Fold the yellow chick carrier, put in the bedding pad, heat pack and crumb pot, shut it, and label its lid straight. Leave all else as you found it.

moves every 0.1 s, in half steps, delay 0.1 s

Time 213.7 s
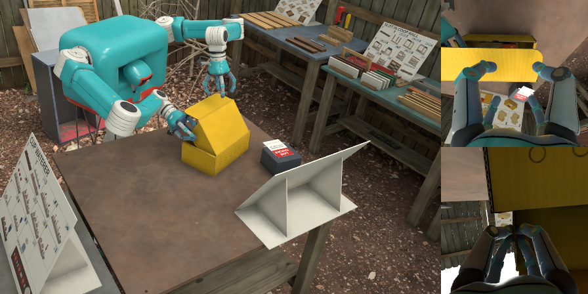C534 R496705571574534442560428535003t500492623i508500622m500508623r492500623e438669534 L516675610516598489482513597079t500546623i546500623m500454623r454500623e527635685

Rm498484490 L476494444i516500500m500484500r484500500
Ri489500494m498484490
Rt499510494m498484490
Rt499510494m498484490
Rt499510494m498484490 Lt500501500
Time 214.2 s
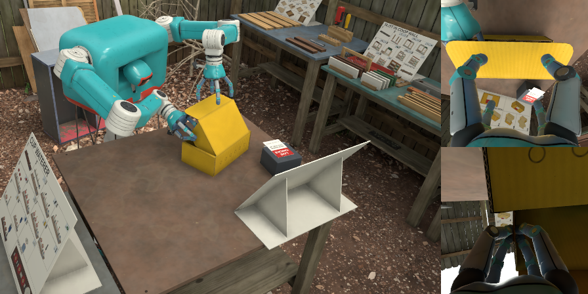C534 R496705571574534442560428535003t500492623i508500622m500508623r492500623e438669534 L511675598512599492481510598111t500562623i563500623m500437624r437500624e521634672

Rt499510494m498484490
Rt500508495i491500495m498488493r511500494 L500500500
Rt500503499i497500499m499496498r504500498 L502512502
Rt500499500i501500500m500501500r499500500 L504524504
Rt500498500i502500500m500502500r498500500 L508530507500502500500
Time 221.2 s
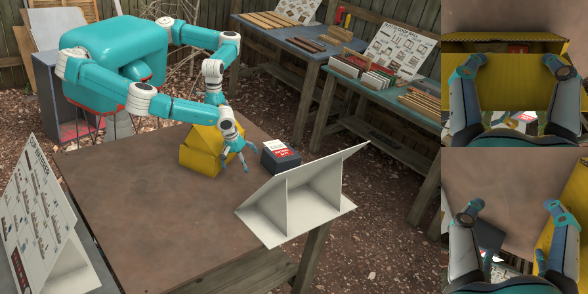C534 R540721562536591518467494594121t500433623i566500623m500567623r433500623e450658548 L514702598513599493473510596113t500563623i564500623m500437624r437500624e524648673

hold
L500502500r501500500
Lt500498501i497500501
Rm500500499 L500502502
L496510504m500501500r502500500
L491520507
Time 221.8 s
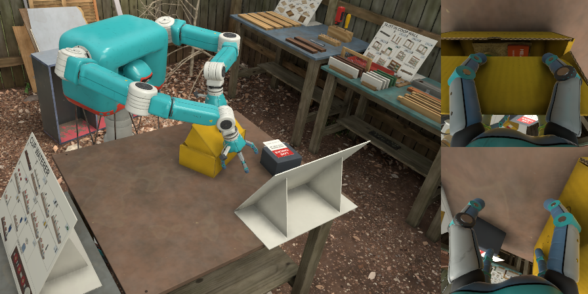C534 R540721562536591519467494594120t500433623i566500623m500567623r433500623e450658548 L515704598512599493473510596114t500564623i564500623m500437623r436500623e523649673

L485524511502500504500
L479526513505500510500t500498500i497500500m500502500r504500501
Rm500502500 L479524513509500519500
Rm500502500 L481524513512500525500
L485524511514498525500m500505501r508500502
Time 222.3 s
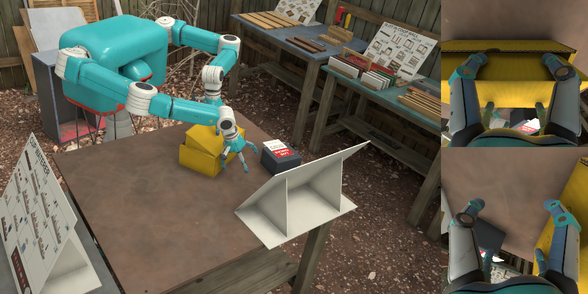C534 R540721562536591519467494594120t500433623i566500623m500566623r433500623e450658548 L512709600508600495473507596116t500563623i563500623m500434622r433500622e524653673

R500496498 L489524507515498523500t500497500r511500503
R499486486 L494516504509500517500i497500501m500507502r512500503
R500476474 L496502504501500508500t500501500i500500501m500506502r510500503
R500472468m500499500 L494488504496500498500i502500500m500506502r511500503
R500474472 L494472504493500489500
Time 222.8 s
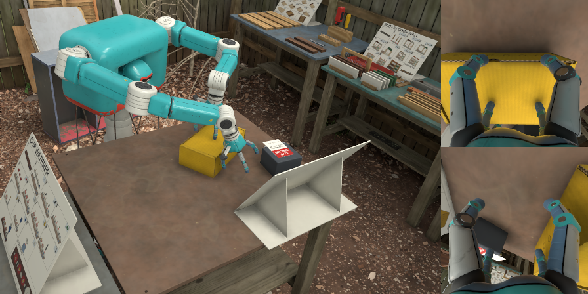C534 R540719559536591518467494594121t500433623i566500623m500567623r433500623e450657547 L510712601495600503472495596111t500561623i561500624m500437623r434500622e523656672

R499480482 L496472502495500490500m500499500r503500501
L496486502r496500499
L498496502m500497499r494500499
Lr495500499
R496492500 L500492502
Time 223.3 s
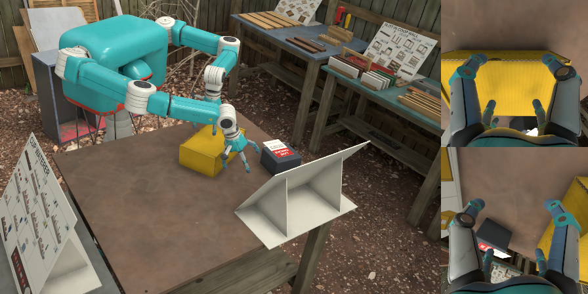C534 R541716555536591519467494594120t500433623i566500623m500566623r433500623e450656547 L509709601500600500472500596111t500563623i563500623m500439624r440500624e523654673

R485466487 L502472502498496502500
R476436472 L510452503494490506500t500496500i496500500m500504500r503500500
R468424468500502500500e469450454 L526462506487474515500t500494500i494500501m500507501r505500501
R464428474502504502500t500503500i497500500m500497500r503500500e465448458 L541484513482460525500t500486501i482500502m500519502r518500502
R455448485502514504500t500506501i490500502m500491502r508500502e463458455 L553496516478452531500t500497500i496500500m500504500r503500500
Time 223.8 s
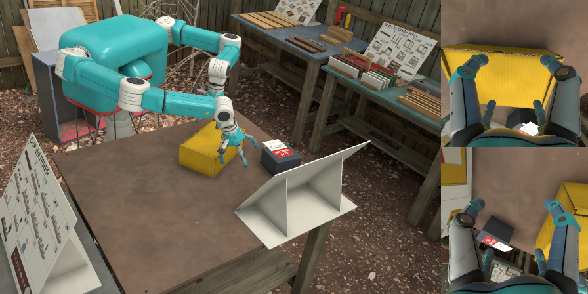C534 R536705550537591518467494594120t500433623i566500623m500566623r433500623e445648539 L512702602495600495463503593105t500559623i560500623m500441623r440500624e525652677

R446468496503526508500t500503500i496500500m500497500r502500500e455462455 L555498514476450532500i499500499m500502499r501500499
R435484506503536510500t500503500i497500500m500497500r503500500e454462463 L553500516476450530500t500503499i500500498m500499498r499500498e513532569
R431494511505542512500t500502500i497500499m500498499r506500499e456462469 L555500518476448530500t500496499m500503499e509532569
R429498513505544512500t500502500i496500500m500497500r502500499 L555500516476448530500t500495500i496500500m500504500r503500500e506532567
R427500513505544512500t500506500i496500500m500496500r505500500 L553502516476450530500t500494500i495500500m500506500r505500500e502534562
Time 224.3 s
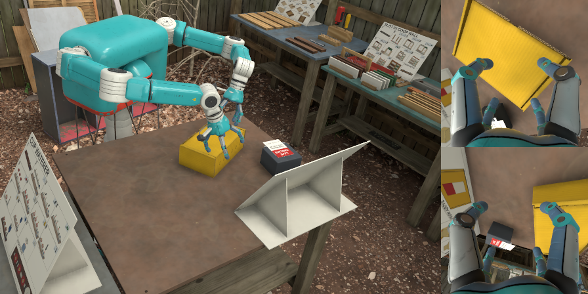C534 R521698549534593511493490599108t500439623i559500623m500560624r440500624e433637528 L526702605476591467424503564092t500554623i552500623m500449623r447500623e529660695

R429498513505544512500t500509500i495500500m500496500r504500500 L551500515476450530500i495500500
R431498513505544512500t500507500m500492500r508500500 L551500515476450530500t500493500i495500500m500505500r508500500
R429498513505542512500t500508500i495500500m500496500r509500500 L551502515474448530500t500492500i495500500m500505500r505500500
R429498511505542514500t500507500i492500500m500493500 L551502515474448530500t500492500i495500500m500505500r508500500
R429498513505544514500t500506500i495500500m500496500e476474494 L551500515476450530500t500496500i495500500m500505500r505500500
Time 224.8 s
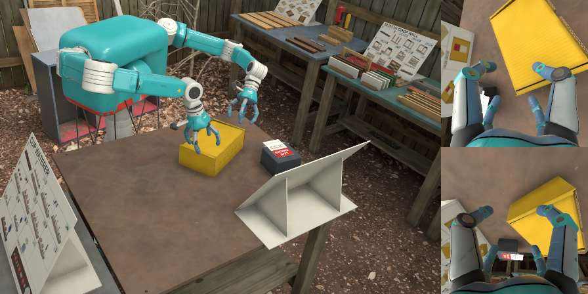C534 R502698552527596503534488593091t500449623i553500623m500553623r448500623e423629523 L541703608475572435403487522075t500544623i545500623m500456623r455500623e528670711

R431500513505544512500t500505500i492500500m500492500r507500500e474474494 L551500513476450530500t500495500i492500500m500505500r508500500
R431500513505544512500t500505500i495500500m500490500r504500500 L549502513476450530500t500495500i495500500m500505500r505500500
R429498513505544512500t500506500i492500500m500492500r507500500 L549502513476450530500t500495500i492500500m500508500r508500500
R429498513503544512500i495500500 L549500513476448530500t500495500i495500500m500505500
R429498511503544514500t500505500i492500500m500495500r508500500 L547502513476448530500t500495500i492500500m500508500r506500500e488514529
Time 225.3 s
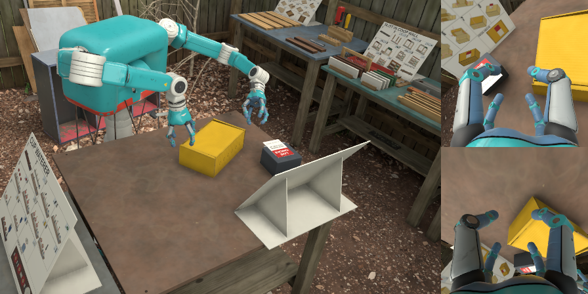C534 R485699555517599499567489573073t500457623i544500623m500543623r455500624e416623521 L554703610491552415408462486061t500537623i538500623m500463623r462500623e524678722

R429500511505544514500t500505500i495500500m500495500r505500500 L549500513474448530500t500495500i495500500m500505500r506500500e492506524
R429500511505544512500t500509500i492500500m500491500r508500500 L545500513476452528500t500495500i495500500m500505500r506500500
R431498511505544512500t500505500i495500500 L526498508485472517500t500495500i495500500m500504500r505500500
R435498512505540512500t500506500i495500500m500494500r506500500e472488494 L508498503496490506500t500493498i490500497m500510497r510500497
R459500507503524508500t500504500i495500500m500495500r506500500 Lt500486495i479500492m500521492r521500491
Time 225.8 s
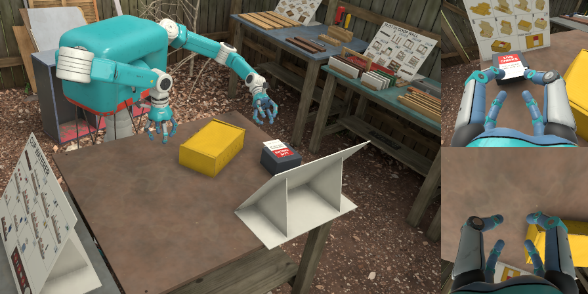C534 R466699558505600498592496540055t500467623i535500623m500535624r465500624e408620519 L567704613520534408436434461045t500529623i529500623m500471623r472500623e523680727

R486498503500508502500t500505498i494500498m500493498r507500498 Lt500497499i496500499m500504499r505500498
Rt500512496i483500494m500483494r517500494 Lt500504502i506500503m500493503r493500503
R500496502500500500500t500501500i499500500m500499500r501500500
Rt500497502i503500502 L498500498i504500502m500496502r495500502
L503524486t500497499i495500499m500505499r505500499
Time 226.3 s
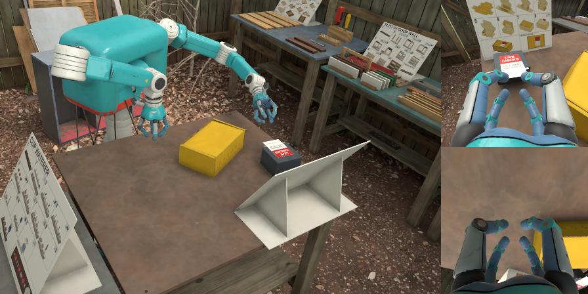C534 R459699559500600499597500525030t500477621i522500620m500521620r479500621e406619518 L568704613522534409437433460035t500525623i523500622m500476622r477500622e523679727

L506548470t500494498i490500497m500510497r510500497
Rt500499500 L508560464500498500500t500497499i495500498m500505498r505500498
L510554465t500503501i504500501m500496501r495500501
L512538463t500508501i511500502m500489502r489500502
L514520463t500507501i510500502m500490502r490500502
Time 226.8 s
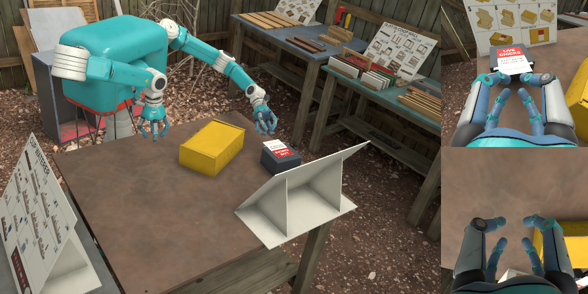C534 R459699559500600499597500525042t500472623i528500623m500527623r472500623e406619519 L569714607522534409437433460026t500521622i518500621m500482621r483500621e521688717

R498498500 L512506477i507500501
hold
L498496500
L498496500
L500496498t500497500i497500500m500502500r502500500
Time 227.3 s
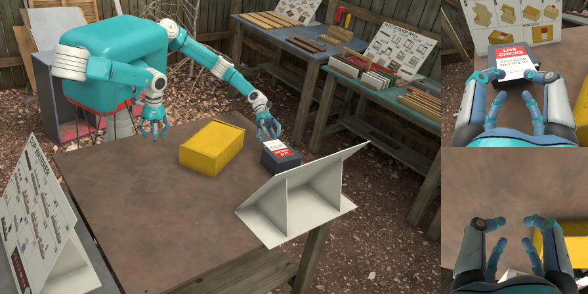C534 R459699559500600499597500525042t500472623i528500623m500528623r472500623e406619518 L572719601523534409437433460044t500529623i529500623m500472623r472500623e520691710

L505496488t500497500i495500499m500505499r505500499
L509496479i497500500m500503500r503500500
L512496471i498500500
L510496473t500495499i493500498m500506498r506500498
L507496484t500496500i496500500m500504500r504500500
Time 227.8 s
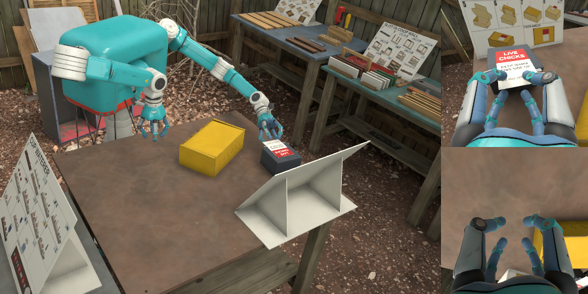C534 R459699559500600499597500525042t500472623i528500623m500528623r472500623e406619518 L574719596522534409437434460038t500526623i525500623m500475623r475500623e520691704

Lt500496501i496500501m500504501
Lt500497501i498500501m500502501r502500501
Lt500496500i496500500m500504500r503500500
Lt500494500i495500500m500505500r504500501
Lt500495500i495500500m500505500r504500500
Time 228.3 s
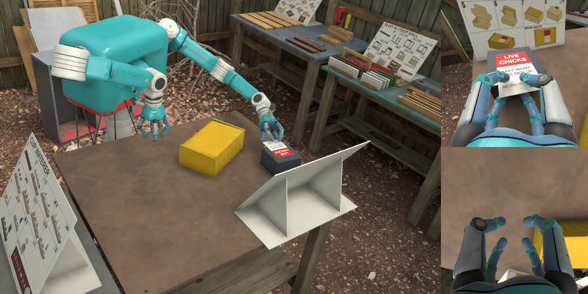C534 R459699559500600499597500525042t500472623i528500623m500528623r472500623e406619518 L575718594523534409437434460027t500520623i520500623m500480623r480500623e520691701

Lt500495500i495500500m500505500r505500500
Lt500495500i495500500m500505500r505500500
Lt500495500i495500500m500505500r505500500
Lt500495500i495500500m500505500r505500500
Lt500495500i495500500m500505500r505500500
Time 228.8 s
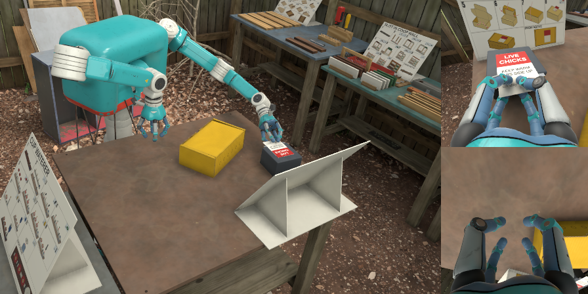C534 R459699559500600499597500525042t500472623i528500623m500528623r472500623e406619518 L575719594523534409437434460012t500512623i513500623m500487623r486500623e520691701

Lt500495500i494500500m500505500r505500500
Li494500500m500506500r506500500
Lt500500499i499500499m500505499r502500499
Lt500494496i492500495m500508495r507500496
Lt500489494i486500491m500513491r513500492
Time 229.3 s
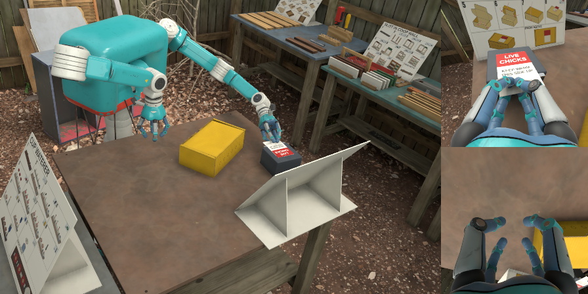C534 R459699559500600499597500525042t500472623i528500623m500528623r472500623e406619518 L575718595523534409437434460004t500508624i509500625m500491625r491500624e520691701

Lt500486492i481500488m500517488r516500490
Lt500488493
Lm500516490r514500491
Li483500489
hold
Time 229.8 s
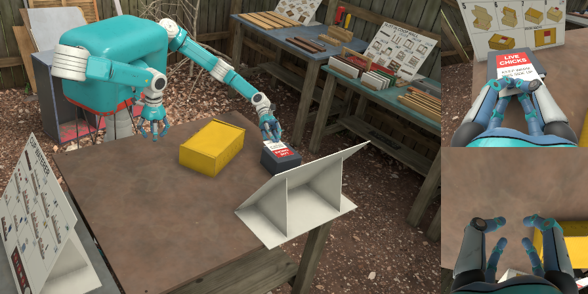C534 R459699559500600499597500525042t500472623i528500623m500528623r472500623e406619518 L575718594523534409437434460000t500506623i508500623m500493623r493500622e520691701

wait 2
R504498502500496498500 L498498502
R530496508501480486500 L498488500
R555494514502462474500 L498478498
R567492516502452468500 L500466494
R569492517500450466500 L503458492t500490495i486500492m501513492r511501494
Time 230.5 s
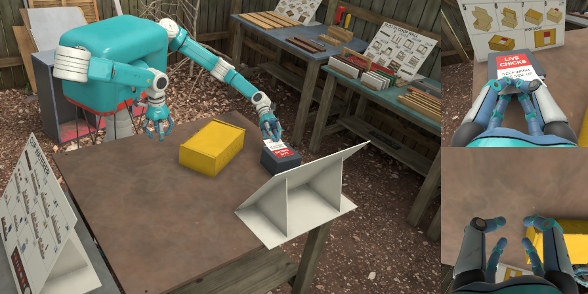C534 R465699561510600501592491539042t500472623i528500623m500528623r472500623e407620518 L575717594523534409437434459000t500506623i507500623m500493623r493500622e521690701

R569492517500450466500 L503452490t500492496i489500494m501511494r508501496
R569494517502450468500e514518499 L503448492m501511494
R571492517502450466500e514520499 L500440496t500492495m501511494r509501495e520458507
R567494514502454468500e512522497 L496440500500498500500i488500493m501511494r509501495
R551494511502464474500e510522497 L478458501500494500500m501511494r509501495
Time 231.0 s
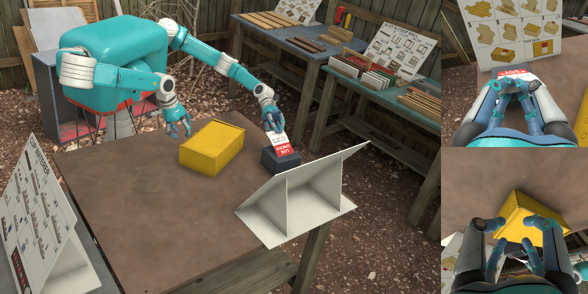C534 R485698565536592514557467575042t500472623i528500623m500528623r472500623e411625518 L576704592523534409437434459000t500506623i507500623m500493623r493500622e525682702

R534496508501476482500 L458482499500492500500m501511494r509501495e508478527
R526494506499482486500 L446496498500490500500m502511494r509501495e496512524
R526496506499482488500 L444498498500490500500m502511494r509501495e483548515
R526496506501482488500 L448496499500488500500m502511494r508501495e472568506
R536496508501474482500 L430496497500484500500m502511494r508501495e450600493
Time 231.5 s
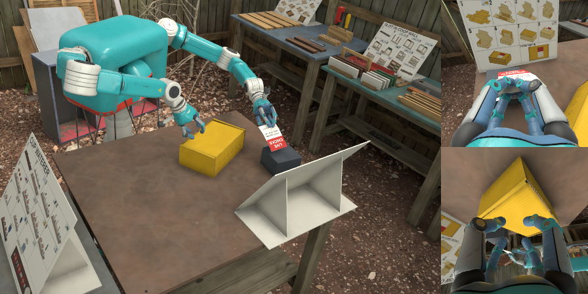C534 R496697568546585524530459586042t500472623i528500623m500528623r472500623e414629518 L566699592530535411440434454000t500507623i507500623m500493623r493500622e525680708

R551494511502464476500 L404494498500478500500m502511494r508501495e422632473
R548496509501468478500 L388494501500470500500t501490495i487500492m502512493r510501495e391644449
R524494504501484486500 L380494500500468498500t501489494i485500491m502514492r512501494e365632427
R504494502 L372492500500466498500t501488493i484500490m502515491r513501493e363602423
L368492499500466498500t501488493m502515490r513501492e378566432
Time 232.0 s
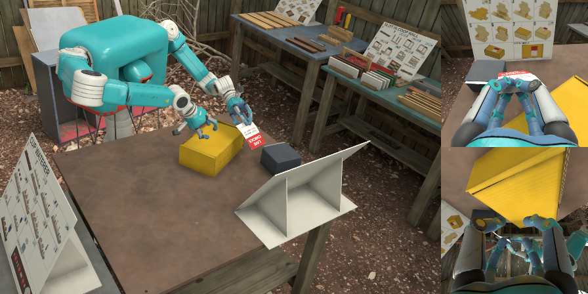C534 R507696570552577537502455589042t500472623i528500623m500528623r472500623e417637518 L541698591548534419452434443000t500506623i507500623m500493623r493500622e502713698

L368494497500468498500m502515490r513501492e390544437
L366492495500468500500m502515491r513501492e396528437
R498498500 L390492495500474500500t501489493m502515491r513502493e417514450
L442492498500486498500t501488493m502515491r513502493
Lt501490494i486500492m502513493r510502494
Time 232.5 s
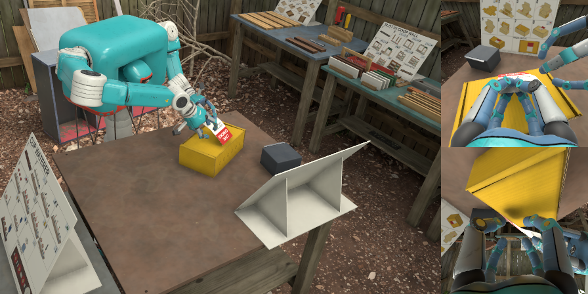C534 R507696570552576537502455589042t500472623i528500623m500528623r472500623e417637518 L508696591570534437471433432000t500506623i507500623m500493622r493500622e473724681

Lt501492495i489500493m502510494r507502496
Lt501492495m502510494r507502496
Lt501491495m502510494r508502496
L500498500t501491495m502510494r508502496
L500512498t501491495m502510494r508502496e486506505
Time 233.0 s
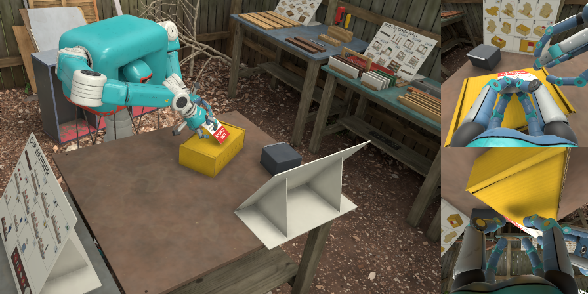C534 R507696570552577537502455589042t500472623i528500623m500528623r472500623e417637518 L507696591571534438471434431000t500506623i507500623m500493623r493500623e472724680

R500498502500498500500 L500528498t501491495m502510494r508502496e481512513
R517504515 L498534500504500504500t501491495m502510494r508502496
R538510531 L496530502507502509500t501491495m502510494r508502496
R550514539 L494526504511500513500m502510494r507502496
R548514539500500500500 L492522505513500515500m502510494r507502496e506496494
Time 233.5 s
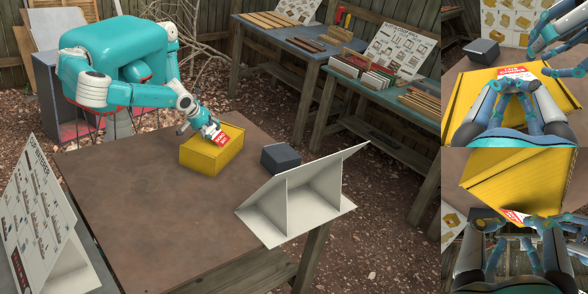C534 R511698573552577538501455589042t500472623i528500623m500528623r472500623e422638520 L507703591569538439473435429000t500506623i507500623m500493623r493500623e469726682

R538518531 L492520503511500515500m502510494r507502496e512494495
R529524522500500500500 L494520504511500513500t501491494m502510494r507502496
R517530515 L494514504t501491494m502510494r507502496
R507530509 L496502502502500502500m502510494r507502496
R504530504500500500500 Lt501491495m502510495r507502497
